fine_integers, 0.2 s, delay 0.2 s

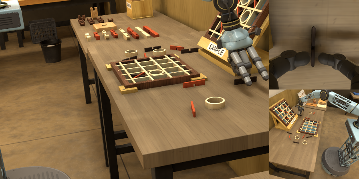R 884 -507 32, 16 -11 -98, -14 -99 9, 13, tips 0 -19 158, 30 125 157, 0 17 161, -30 124 157. Camera 142 -1736 508, 25 91 -34, 95 -30 -9
88446,-50669,3151,30261,-1962,2601,1336,0,-1930,15770,3034,12466,15703,0,1736,16058,-3034,12444,15719

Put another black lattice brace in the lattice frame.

88435,-50676,2126,30258,-1957,2606,190,0,-1364,15771,3034,12475,15731,0,1019,15988,-3034,12522,15679
